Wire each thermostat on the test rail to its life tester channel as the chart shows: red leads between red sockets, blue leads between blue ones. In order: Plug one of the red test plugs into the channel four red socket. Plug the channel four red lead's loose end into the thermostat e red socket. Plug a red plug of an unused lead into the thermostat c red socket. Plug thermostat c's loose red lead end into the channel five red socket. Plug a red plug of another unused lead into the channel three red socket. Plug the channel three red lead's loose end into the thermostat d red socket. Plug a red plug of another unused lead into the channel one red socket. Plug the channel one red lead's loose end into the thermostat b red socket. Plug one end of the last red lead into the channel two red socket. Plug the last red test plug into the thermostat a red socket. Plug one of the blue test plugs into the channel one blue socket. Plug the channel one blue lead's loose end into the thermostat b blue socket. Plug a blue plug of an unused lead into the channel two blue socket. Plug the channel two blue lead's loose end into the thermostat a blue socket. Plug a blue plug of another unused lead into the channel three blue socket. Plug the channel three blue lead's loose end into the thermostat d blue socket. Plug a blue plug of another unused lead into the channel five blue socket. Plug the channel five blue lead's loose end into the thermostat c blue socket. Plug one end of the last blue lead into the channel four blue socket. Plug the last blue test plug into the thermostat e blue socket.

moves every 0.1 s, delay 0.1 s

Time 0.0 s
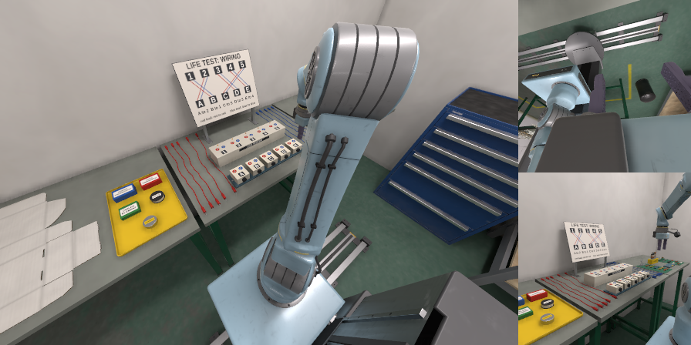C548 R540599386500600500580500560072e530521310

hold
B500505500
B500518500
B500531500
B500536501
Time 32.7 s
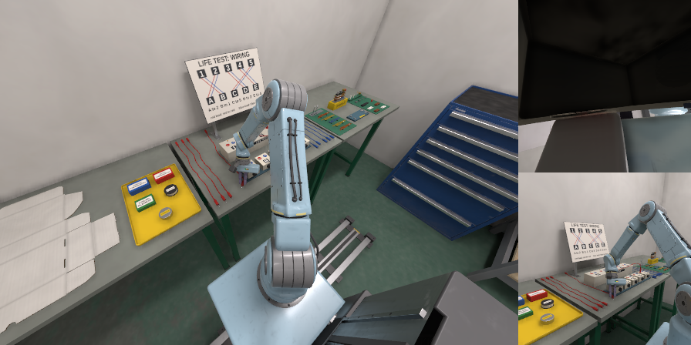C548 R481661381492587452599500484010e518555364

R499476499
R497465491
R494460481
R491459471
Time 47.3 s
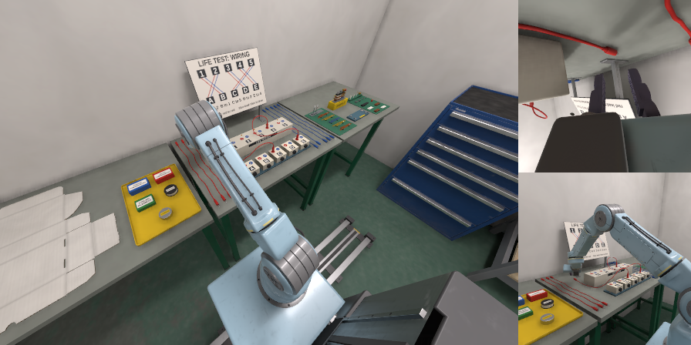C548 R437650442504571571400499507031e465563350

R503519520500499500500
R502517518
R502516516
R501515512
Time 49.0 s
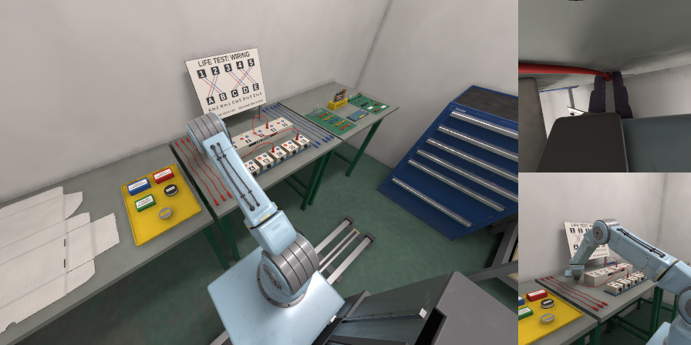C548 R438661452504570571400499506010e465575358

R500489495
R500476490
R505462491501502501500
R513456496501504503500
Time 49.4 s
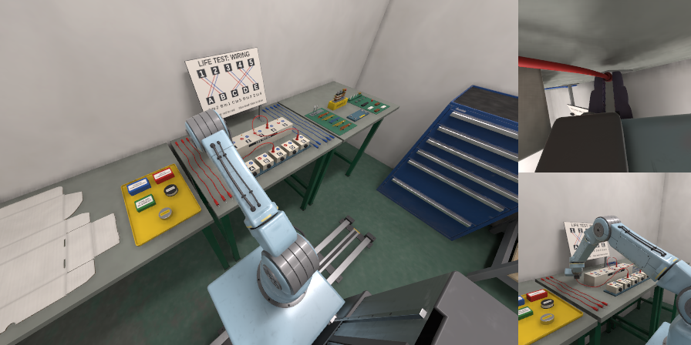C548 R438654449504570571400499506010e467567354

R521450503502507506500
R526446508504511510500
R529444512506514513500
R530446512507515516500
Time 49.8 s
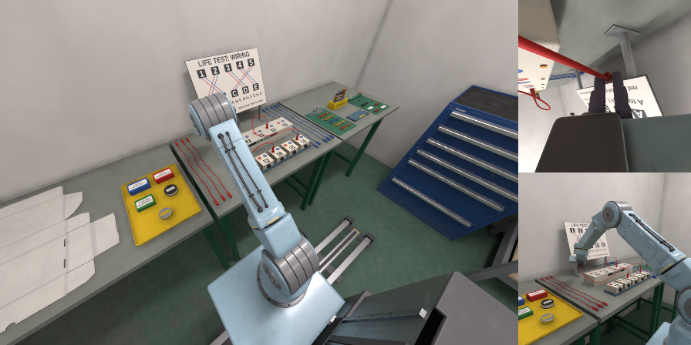C548 R448631451505567574403486519010e477554350

R531447513507517519500
R531451513507517521500
R534455515506517523500
R536463515504516524500
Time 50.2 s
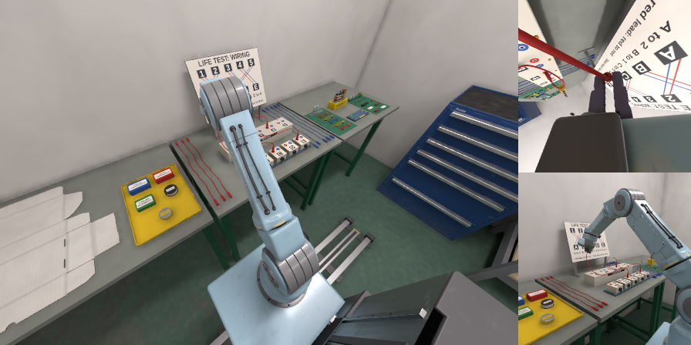C548 R464606457505560580423452541010e487545346

R538473516502516525500
R539481516501515526500
R539489516500514526500
R538494516498514526500
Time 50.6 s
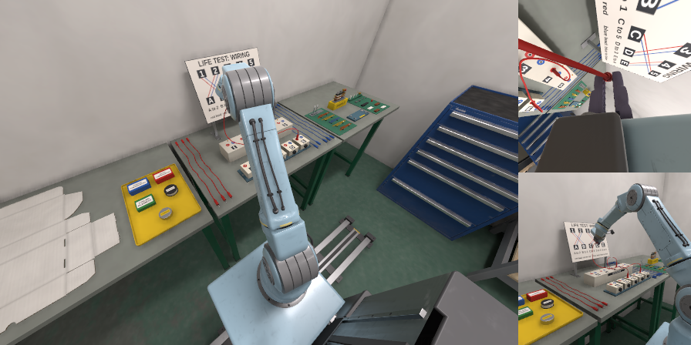C548 R479598463501560580453429553010e502542349

R536497515496513526500
R537498515495513527500
R535499514494513526500
R533499514493513526500
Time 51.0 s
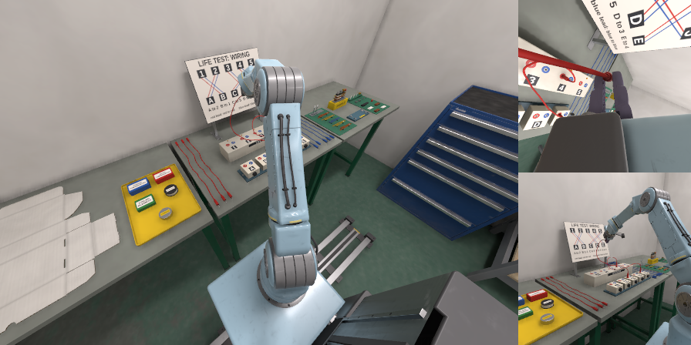C548 R495596470492563577496423563010e519545354

R535500514492513526500
R535500513491512525500
R535501514490513526500
R536503514490513525500
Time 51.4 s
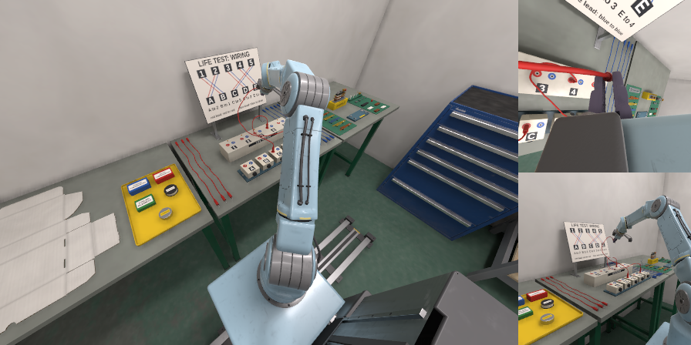C548 R510596476481568571538439569010e534553361

R536508514489512524500
R536516514488513524500
R530531512487512523500
R521543509488511521500
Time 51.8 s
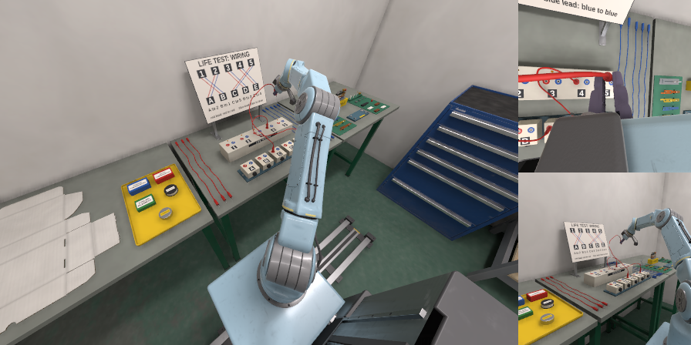C548 R526601482468570564568471567010e544567369

R512549505490510517500
R503549501492507513500
R500542499496504507500
R500536500
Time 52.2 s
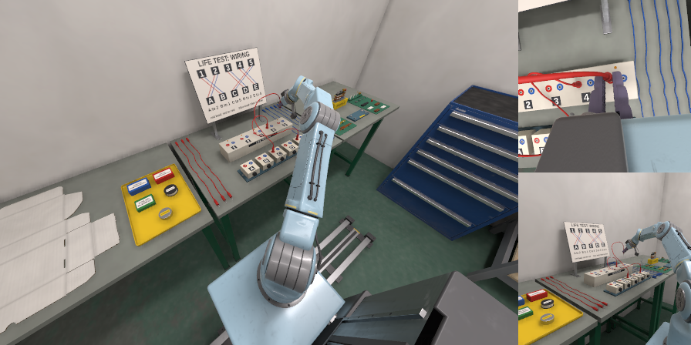C548 R530622484459570558580498560010e550578373

R499526500
R500517500
R501509499
hold
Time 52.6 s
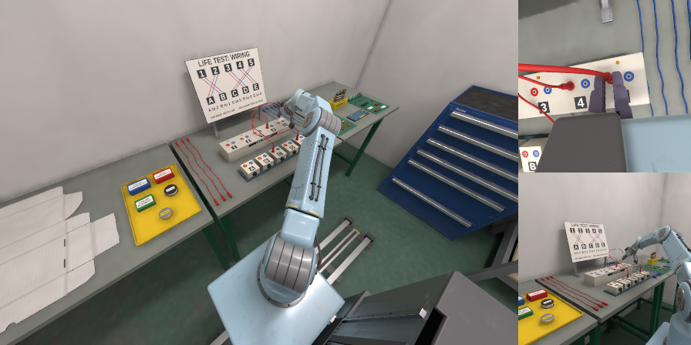C548 R530633484459570558581498559010e552581374

hold
hold
hold
hold
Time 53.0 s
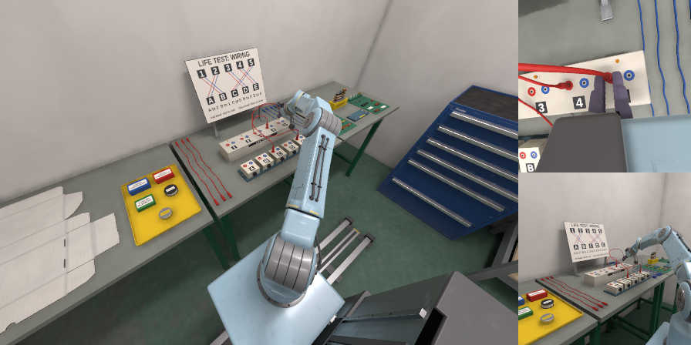C548 R530633484459570558581498559010e552581374

hold
R500504501499500501500
R500509501
R500511501499500501500
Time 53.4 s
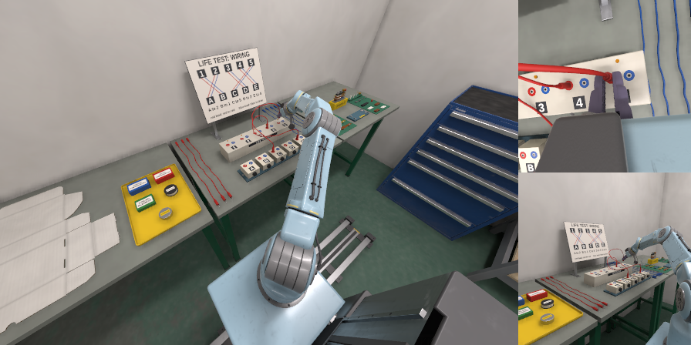C548 R530634484458570558581499559010e552582375

R500510500
R500509500
R500508500
R500506500
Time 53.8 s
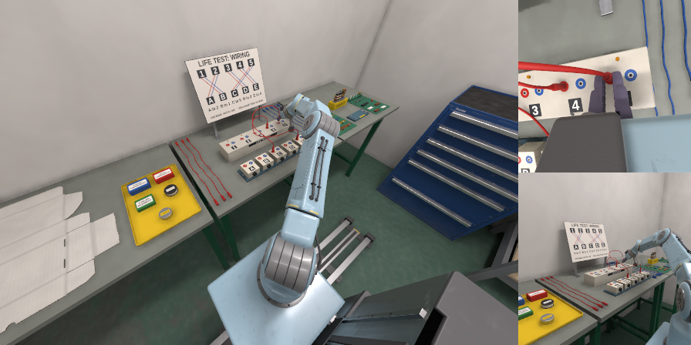C548 R530638484458570557581500559010e552584375

R500507499
R500506500
hold
hold
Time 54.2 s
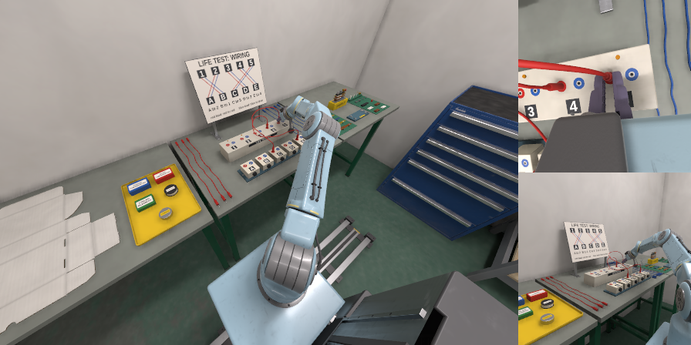C548 R530640484458570558581500559010e553585376

hold
hold
R500504500
R500507500
R500510500
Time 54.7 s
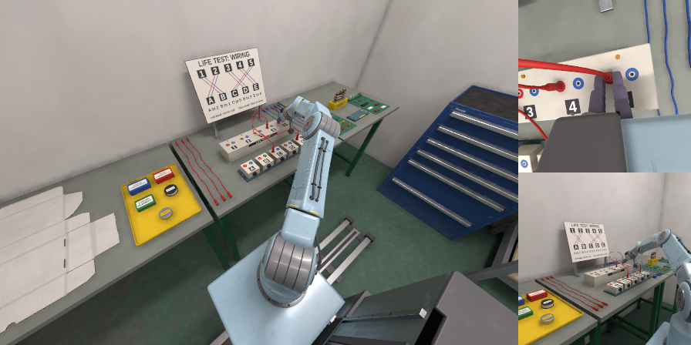C548 R530640484458570558581500559010e553585376

R500512500
hold
R500509501
R500502500
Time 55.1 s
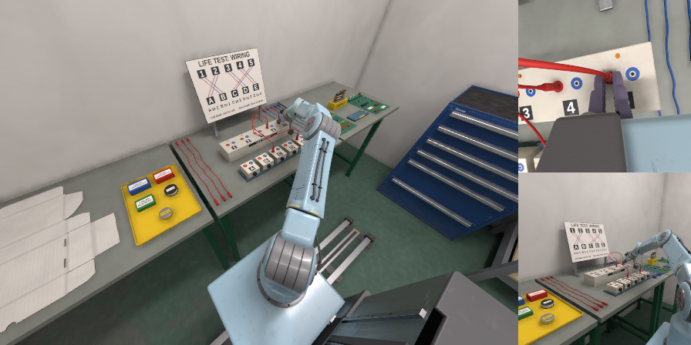C548 R530642484458569558581500559010e553586376

R500499500
R500498500
hold
R500498500
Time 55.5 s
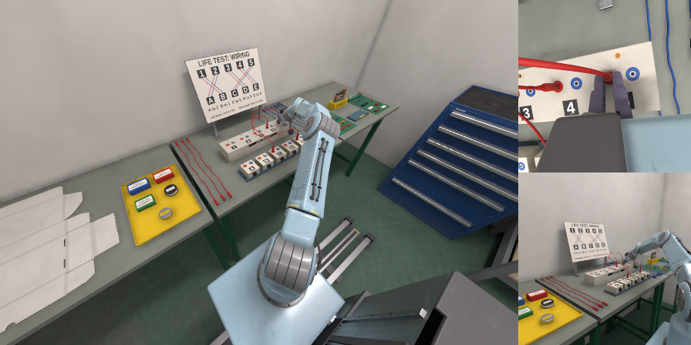C548 R530641484458570557581500559010e553585376

hold
R500498500501500500510
hold
hold
hold
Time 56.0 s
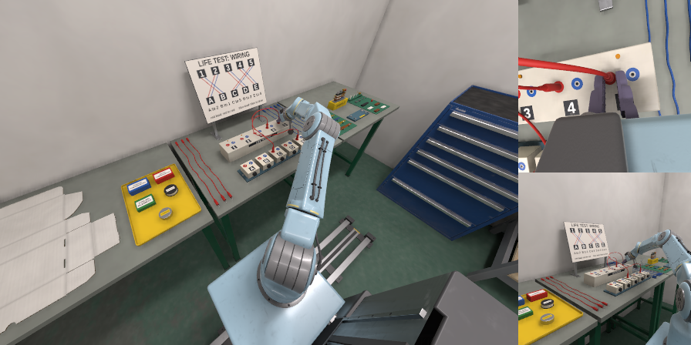C548 R530641484458570558581500559021e553585376

R499500501
R495494504
R492485507
R495473505
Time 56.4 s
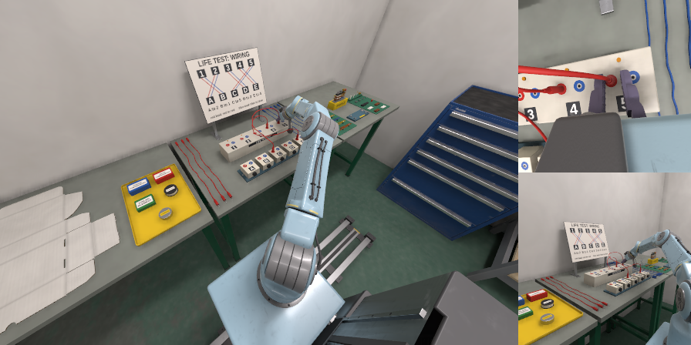C548 R528638486458570558581500559021e550585376

R501463499
R509454488
R514449481499500500500
R511443483498500499500
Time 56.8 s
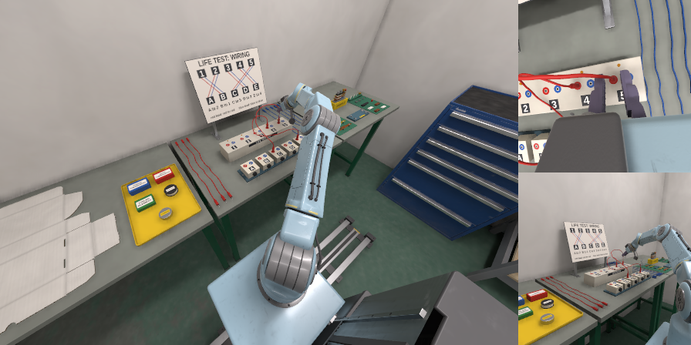C548 R531618481458570558581500559021e551574371

R502443488497500498500
R485453479494499495500
R472467464490499493500
R463483454488500491500
